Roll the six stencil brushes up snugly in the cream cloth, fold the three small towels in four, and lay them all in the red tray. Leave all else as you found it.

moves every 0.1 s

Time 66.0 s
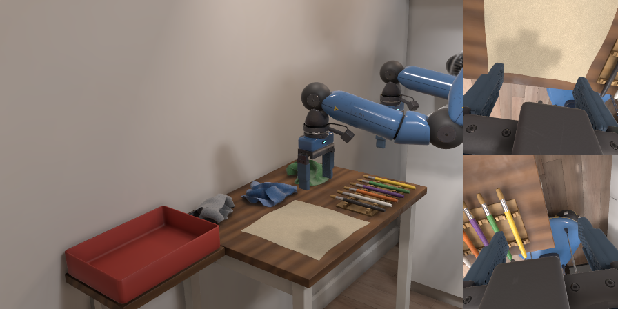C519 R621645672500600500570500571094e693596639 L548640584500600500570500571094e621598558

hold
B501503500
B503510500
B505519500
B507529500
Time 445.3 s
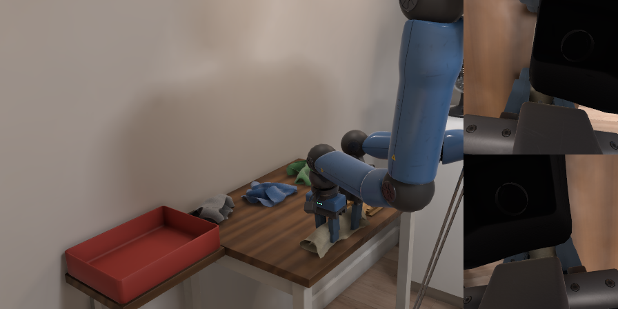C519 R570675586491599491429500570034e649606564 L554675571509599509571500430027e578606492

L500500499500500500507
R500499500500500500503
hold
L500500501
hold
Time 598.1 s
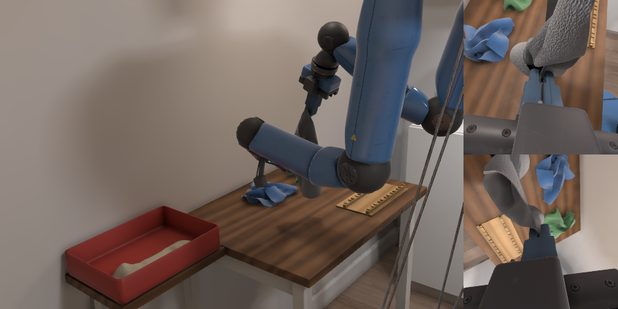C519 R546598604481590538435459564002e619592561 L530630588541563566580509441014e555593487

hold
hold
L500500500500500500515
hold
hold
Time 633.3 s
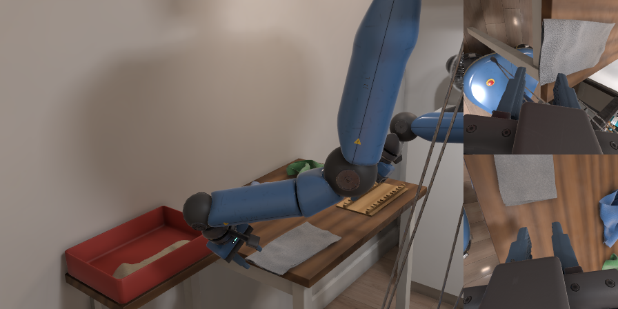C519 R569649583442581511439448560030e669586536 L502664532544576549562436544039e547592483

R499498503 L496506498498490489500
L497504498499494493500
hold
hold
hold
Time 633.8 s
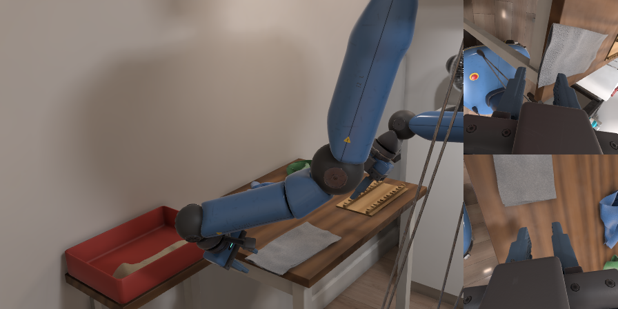C519 R568649584442581509439449560030e668586535 L500666532548571552548429552039e542591483

hold
L504507505503500497504
L508515509506501494508
L510516511507501493500
L510514511507501493511
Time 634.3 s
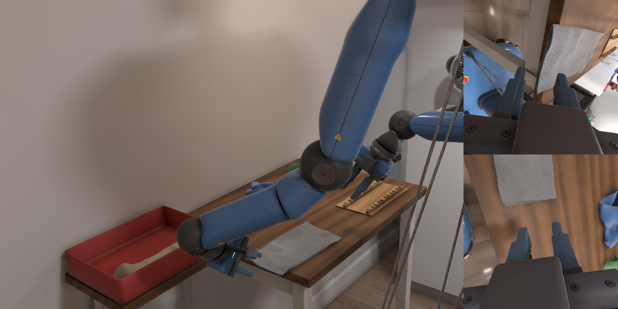C519 R568649584442581509439449560030e668586535 L503671535553563557543422546039e536590485

L510512510507502494500
L510510509506502495500
L511507510504501496500
L511504511501500498500
L512503511
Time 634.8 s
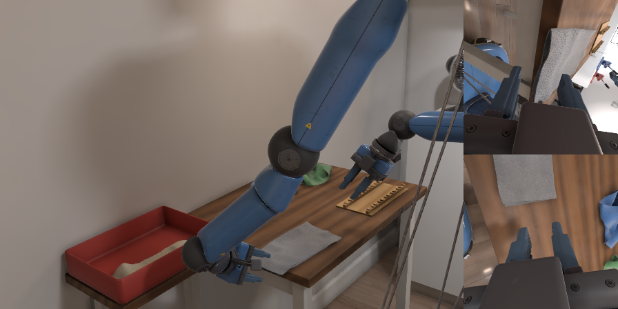C519 R568649584442581509439449561030e668586535 L508676540560553561537415538050e524584490

L513502512
L512502510
L509501509500500500495
L505499505
L501497502500500500489
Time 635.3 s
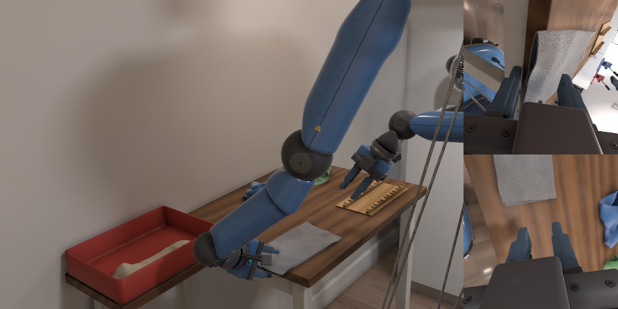C519 R568649584442581509439449561030e668586535 L514677546560553560537415538050e530587491

L499495499
L499494498500500500485
L500494499
L500495500501500500493
L499497499
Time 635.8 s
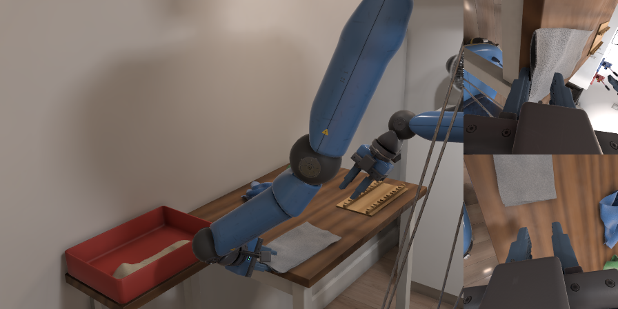C519 R568649584442581509439449560030e668586535 L513674545559553560537415538028e533588489

L499499500500500500492
L499501499
L500501499501500500493
L500502499
L499503499500500500495
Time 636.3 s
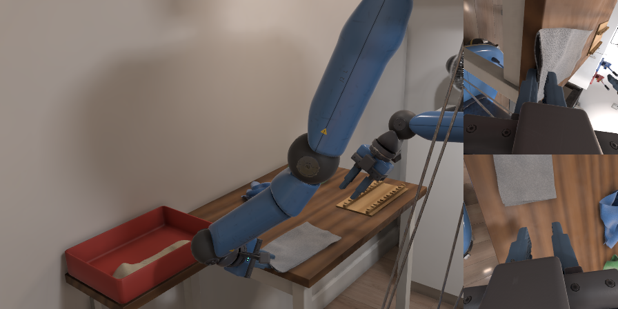C519 R568649584442581509439449561030e668586535 L513674545559553561537415538013e532588489

L499503499
L499503499500500500495
L499503499
L499503498
hold
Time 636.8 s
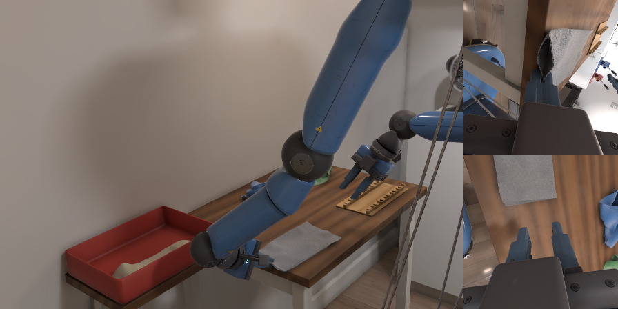C519 R569649584442581509439449561030e668586535 L512675545560552561537415537003e529587490

L499504499
hold
hold
hold
L499499500496500503500
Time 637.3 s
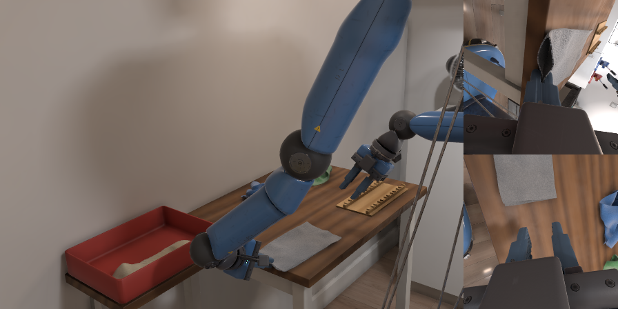C519 R569649584442581509439449560030e668586535 L512675544560552561536414537003e528586490

L500493500494500504500
L502485502495500504500
L503480504496500504500
L504477504497500503500
L504476505497500503500
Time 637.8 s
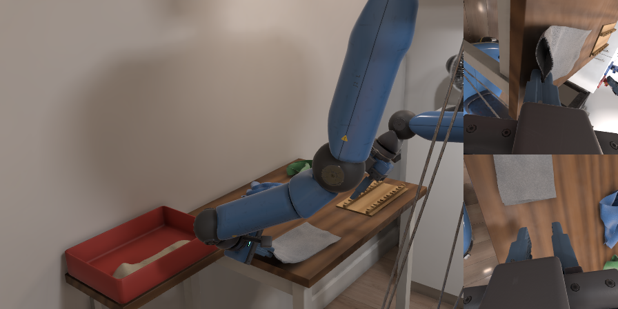C519 R568649584442581509439449560030e668586535 L513667546556561556543421544003e545592486

L504475505497500503500
L504475505497500503500
L504475505497500503500
L503474505497500503500
L502473505498499502500
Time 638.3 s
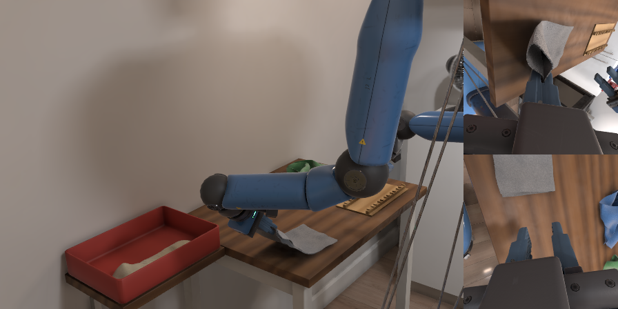C519 R568649584442581509439449560030e668586535 L515653548551568552547427549003e554593482

L501473506498498501500
L501472506498498501500
L501471506498498502500
L501471506499498502500
L500471506499498502500
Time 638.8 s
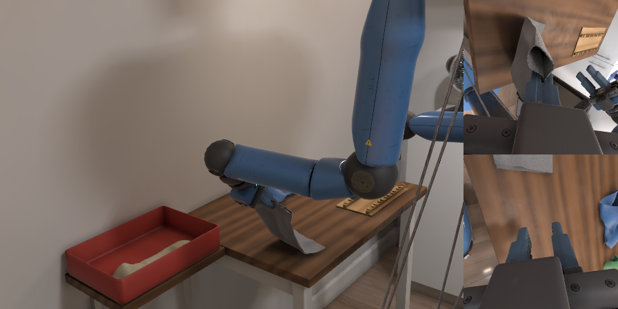C519 R568649584442581509439449561030e668586535 L515639551547572551548430553003e557594481

L499471506498498501500
L499472506498498501500
L499473506498498502500
L498474505498498502500
L493476504498496501500
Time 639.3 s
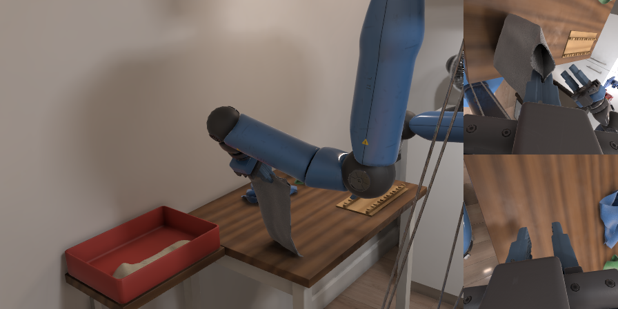C519 R568649584442581509439449561030e668586535 L515622555542576551548434558003e556594482

L489479503499495501500
L485480503499495501500
L483481502498494501500
L482481502498494501500
L482482501499494501500
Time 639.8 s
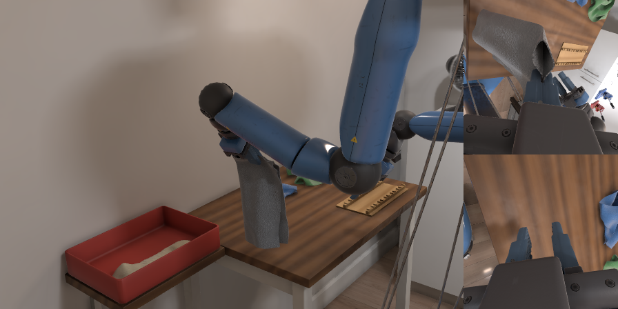C519 R568649584442581509439449560030e668586535 L507611556535578552543437565003e550593486

L481483501499494501500
L481484501498494501500
L481485501498494501500
L481488501499494501500
L481492501499494501500
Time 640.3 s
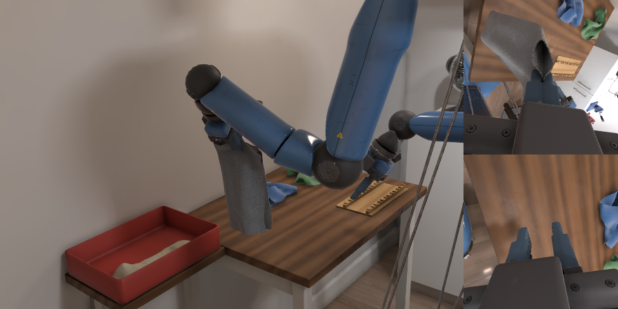C519 R568649584442581509439449561030e668586535 L496603557528580554536439571003e543591489

L481495500499494501500
L481497499499494501500
L480498499499494501500
L480498499499494500500
L481497498499494500500
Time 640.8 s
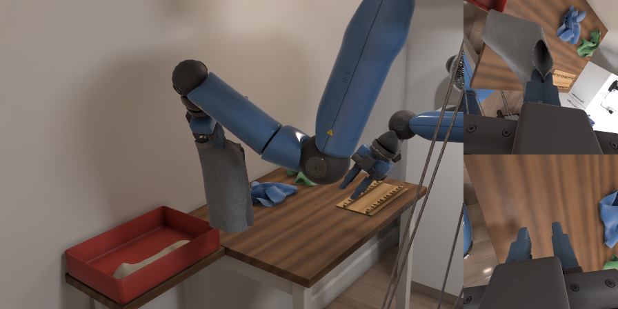C519 R568649584442581509439449560030e668586535 L487601556521581555529441575003e537589491

L481498498499494501500
L480498498499494501500
L480498498499494500500
L482499498499494500500
L489499499500496501500
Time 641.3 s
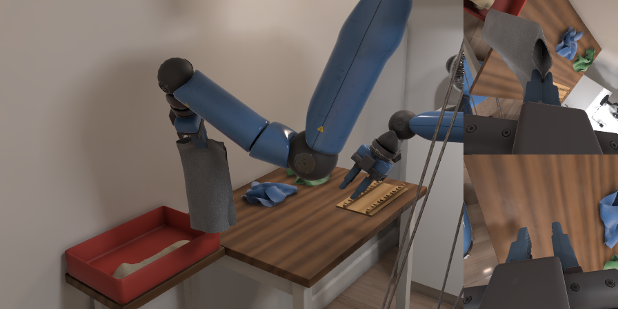C519 R568649584442581509439449560030e668586535 L475600555514582556520443579003e532587492

L496499500
hold
hold
hold
hold
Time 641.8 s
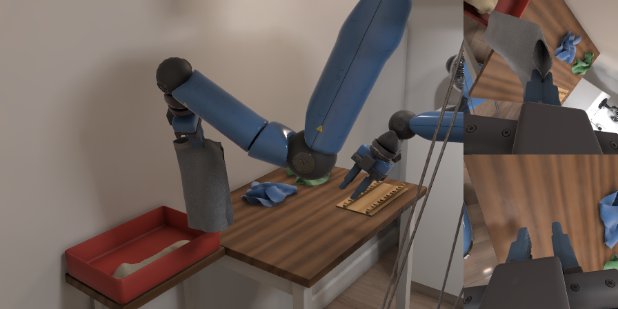C519 R568649584442581509439449560030e668586535 L474600555513582556520443579003e531587492

hold
hold
hold
hold
hold
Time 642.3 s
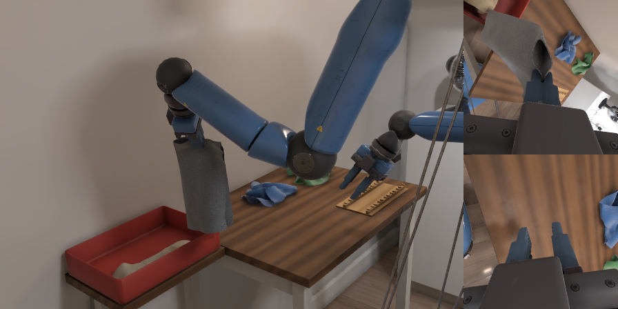C519 R568649584442581509439449560030e668586535 L474600555513582556520443579003e531587492

hold
hold
hold
hold
hold
B500501500
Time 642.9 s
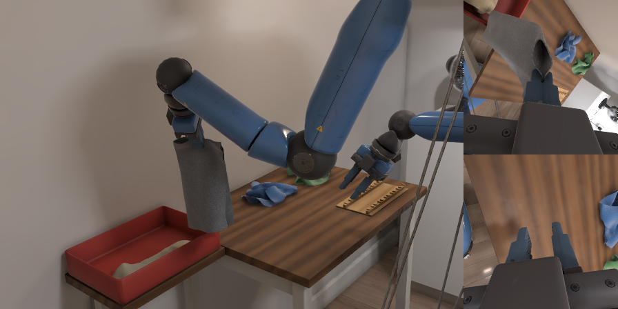C519 R568649584442581509439449560030e668586535 L474600555513582556520443579003e531587492

B499506500
B498515500
B497526500
L498501496500500499500 B495535500
B494541500
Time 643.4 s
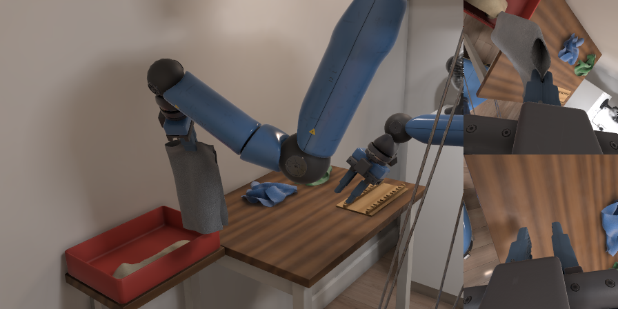C519 R563649576442581509439449561030e662586527 L468600548513582555520443580003e525587484

L497500496 B494545500
B494547500
B494546500
B494543500
B495538500
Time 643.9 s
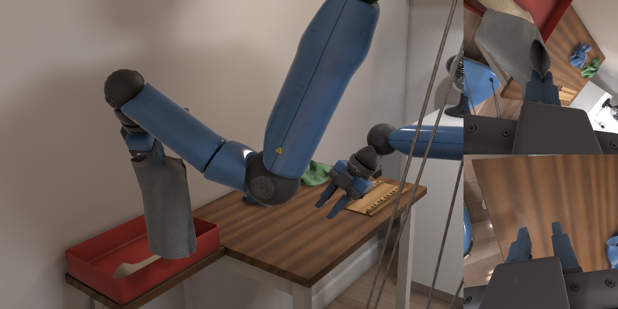C519 R547649555442581509439449560030e647586507 L452600527513582556519443580003e510587464

B496532500
B497523500
B498513500
B500506498
B502511490
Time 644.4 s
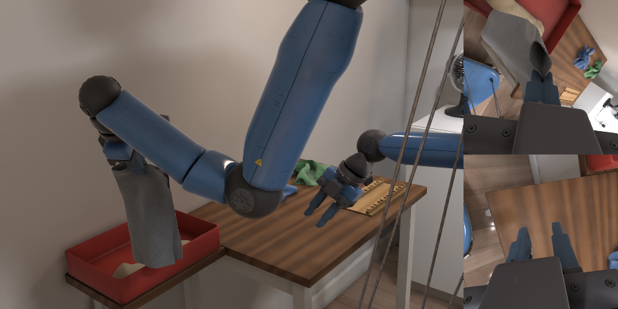C519 R540649546443581510439449560030e640586498 L445600517513582556519442579003e503587455

B504524477
B506537465
B507546458
R494499496500500499500 B508549456
B507546459
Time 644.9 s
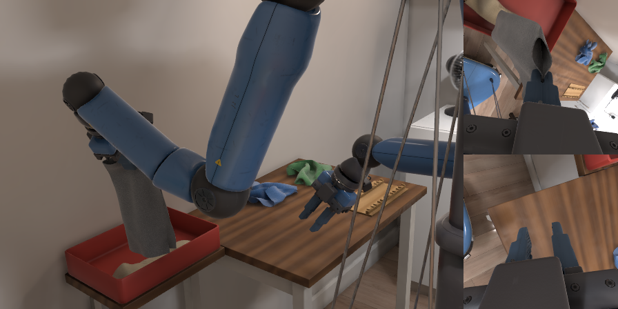C519 R535649540444581517447450568030e627586479 L437600524520582554529443576003e486587455

B506536466
R504501503 B504522477
B502508489
B503505489
B507514475
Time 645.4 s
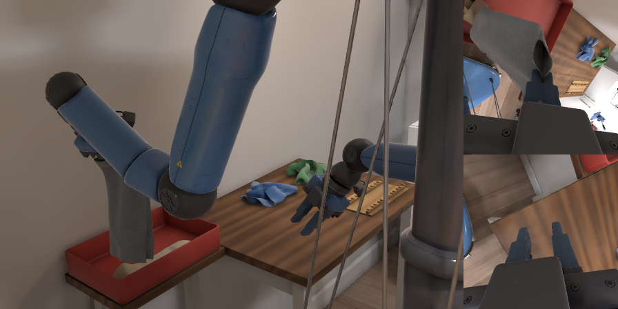C519 R531649538446581521453450573030e618586469 L433600530525582552536443574003e476587456

B512526457
B516535445
B519540439
B520540438
B518535443
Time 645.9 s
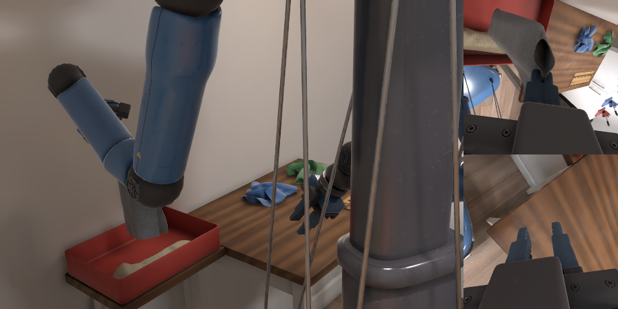C519 R529649540451581532468450580030e601586455 L431600552535582546550442565003e459587472

B514527454
B508517470
B503506487
hold
hold
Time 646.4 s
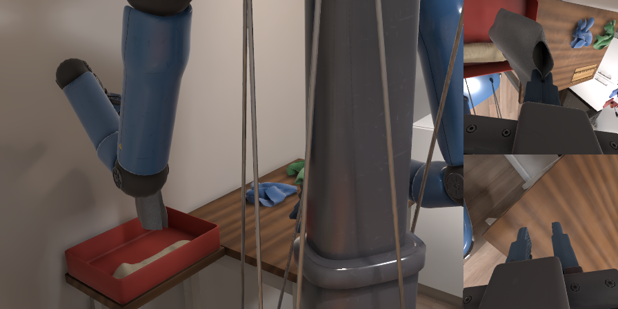C519 R530649542454581536477450583030e592586450 L434600564539582542556443560003e452587481

hold
hold
hold
hold
hold
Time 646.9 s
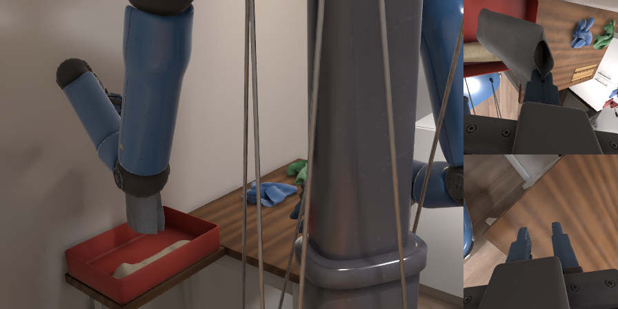C519 R530649541454581536476450583030e593586450 L433600563539582542556443560003e453587480

hold
hold
hold
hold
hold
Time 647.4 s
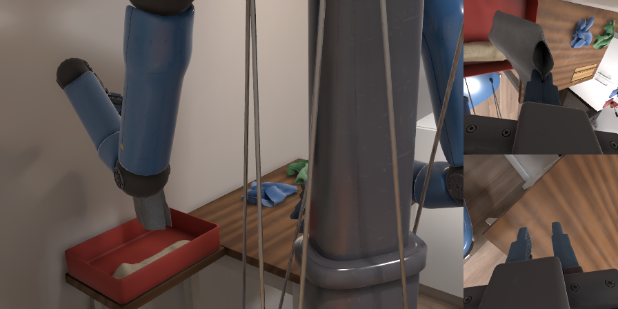C519 R530649541454581536477450583030e592586450 L434600563539582542556443560003e453587480

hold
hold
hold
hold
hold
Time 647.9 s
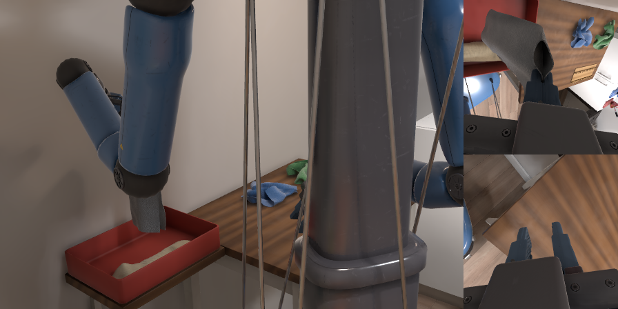C519 R530649541454581536477450583030e592586450 L434600563539582542556443560003e453587480

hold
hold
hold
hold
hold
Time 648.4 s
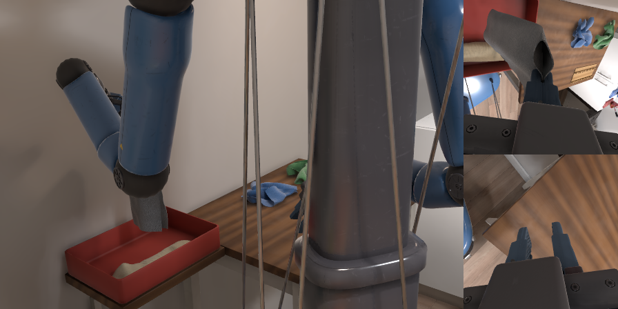C519 R530649541454581536477450583030e592586450 L434600563539582542556443560003e453587480

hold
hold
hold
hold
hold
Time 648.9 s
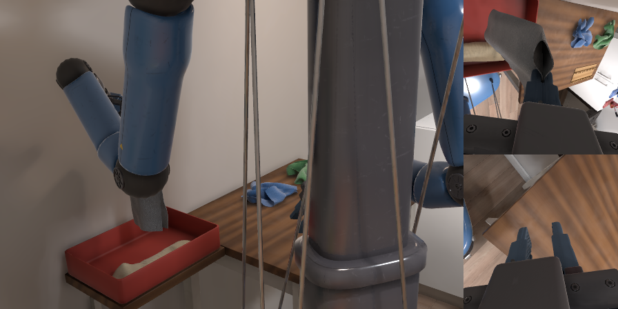C519 R530649541454581536477450583030e592586450 L434600563539582542556443560003e453587480

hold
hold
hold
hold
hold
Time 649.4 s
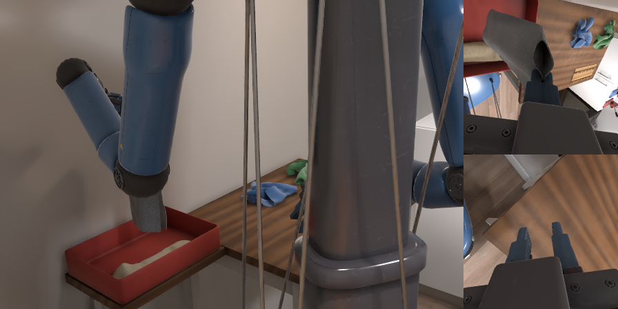C519 R530649541454581536477450583030e592586450 L434600563539582542556443560003e453587480

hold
L493504495
L486508491499500501500
L485509490498499501500
L485509490498499502500
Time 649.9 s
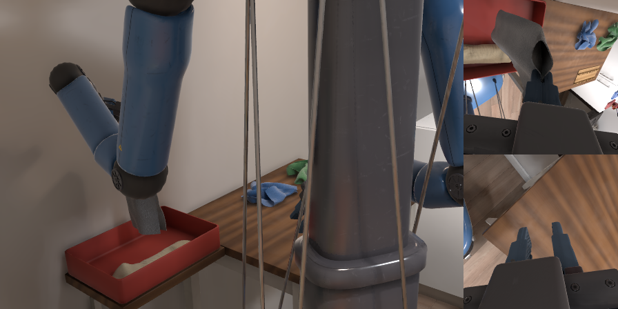C519 R530649541454581536477450583030e592586450 L429603560538583541556444561003e452587479

L487509491
L488509492499499501500
L489510493499499502500
L491510495498499502500
L496511497498500502500
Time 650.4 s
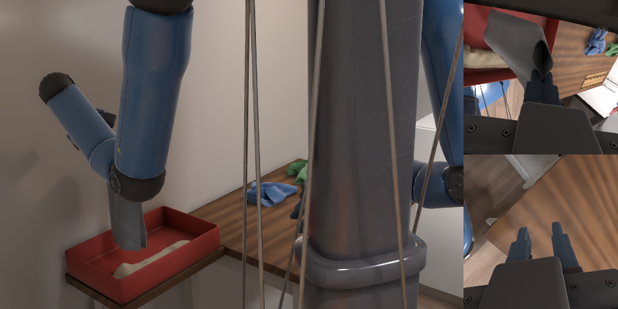C519 R530649541454581536477450583030e592586450 L423608556535585540557447563003e451588477

L499511499498500502500
L500512501498500502500
L501512501498500502500
L501512501498500502500
L502511502498500502500
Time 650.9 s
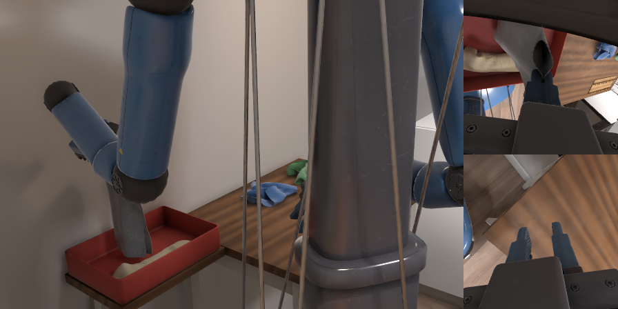C519 R530649541454581536477450583030e592586450 L423615556532587536558452565003e452588477

L505510504497500502500
L507508507497500503500
L508507510498500503500
L510508511498500502500
L511508511497500502500
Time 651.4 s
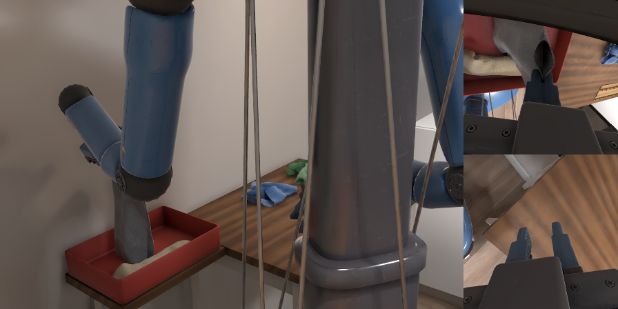C519 R530649541454581536477450583030e592586450 L426620561528590532560457567003e454588479

L511508512497500503500
L511509512497500503500
L511510512497500503500
L510510512497500503500
L510510512498500502500
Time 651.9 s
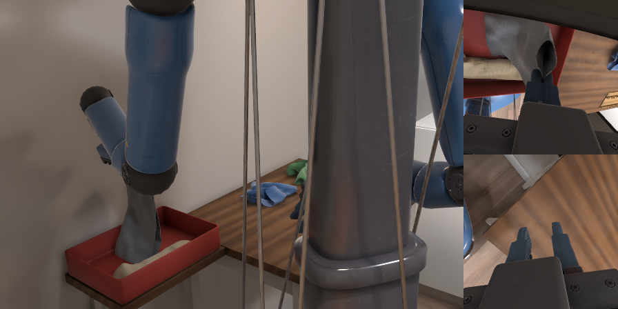C519 R530649541454581536477450583030e592586450 L432625567523594526562465570003e456587483

L510511511498500502500
L509511510497500503500
L509511510497500503500
L509512510497500503500
L509512510497500503500
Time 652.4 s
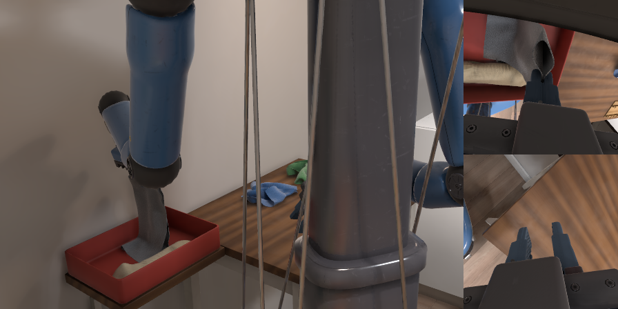C519 R530649541454581536477450583030e592586450 L438632573519596521564471571003e458585487

L509511510497500503500
L509511510497500502500
L508512509497500502500
L508511509498500503500
L508511508497500503500
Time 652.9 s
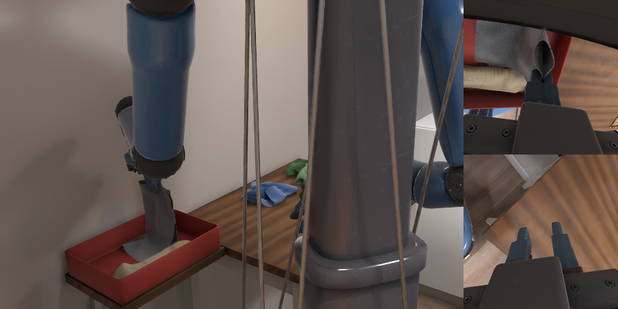C519 R530649541454581536477450583030e592586450 L442639578514598516565479573003e459583493

L508510509497500503500
L508510509497500503500
L508511508497500502500
L507510508497500503500
L507510508497500503500
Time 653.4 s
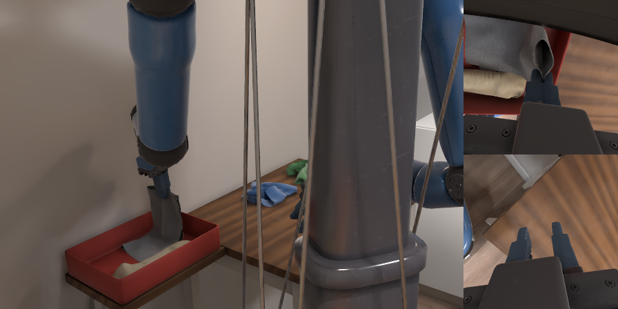C519 R530649541454581536477450583030e592586450 L447645583509599510566486574003e461579500

L507509508498500502500
L505506505499500501500
hold
hold
L499499499
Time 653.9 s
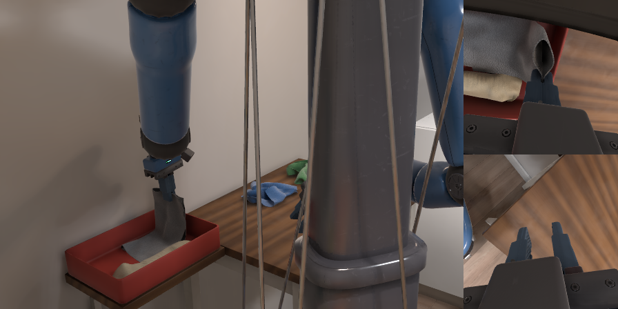C519 R530649541454581536477450583030e592586450 L449648586507599508566489574003e461577504

hold
hold
L502498502499500501500
L503496504
L504495505499500501500
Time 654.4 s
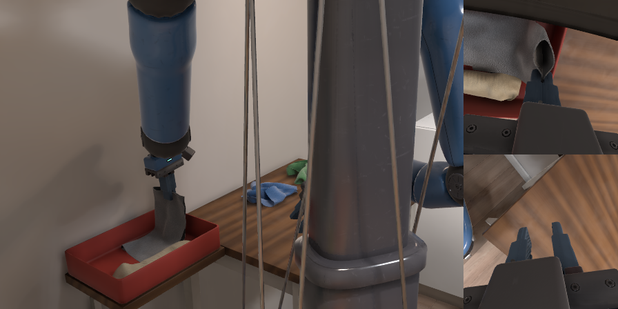C519 R530649541454581536477450583030e592586450 L449647586506600507566490574003e462577505

L504495505499500501500
L504496505498500501500
L504496504498500501500
L502497503
hold
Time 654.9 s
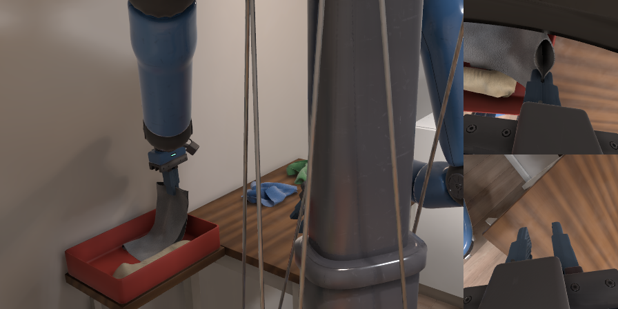C519 R530649541454581536477450583030e592586450 L451645589505600505566493574003e462574508

hold
L496502494503500498500
L492504490505500496500
L490505488506500495500
L490505489506500495500
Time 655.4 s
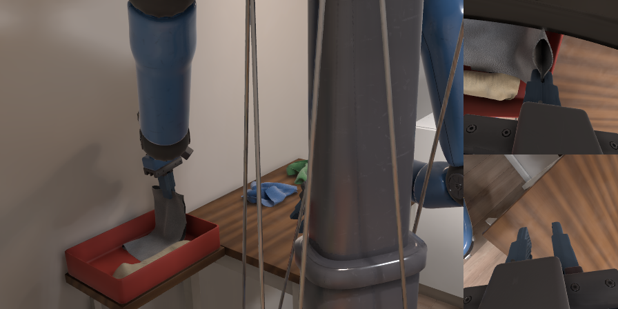C519 R530649541454581536477450583030e592586450 L448646585510599511566485574003e461578502

L490507488506500495500
L490507489506500495500
L490509489506500495500
L490511489506500495500
L490513488506500494500
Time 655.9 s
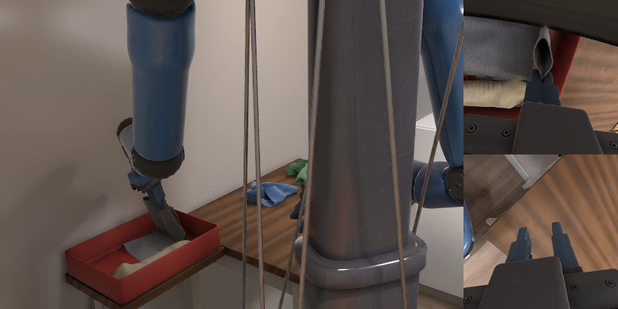C519 R530649541454581536477450583030e592586450 L443651579519596522564471571003e458584492

L489513488507500494500
L489514488507500495500
L490514488506500495500
L490514488506500494500
L490514488506500494500
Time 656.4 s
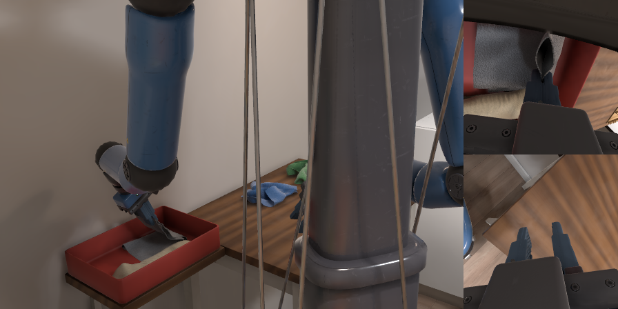C519 R530649541454581536477450583030e592586450 L437659573529590533560456567003e456586485

L490514489506500495500
L490513489506500495500
L490513489505500496500
L490514489505500496500
L490514490505500496500
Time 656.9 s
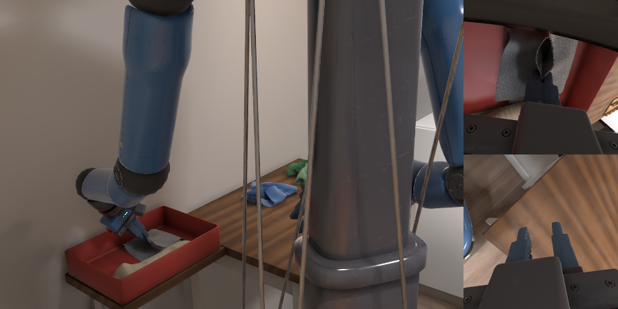C519 R530649541454581536477450583030e592586450 L431666567537583542555443561003e452586482

L491512490505500496500
L495507494503500497500
hold
hold
hold
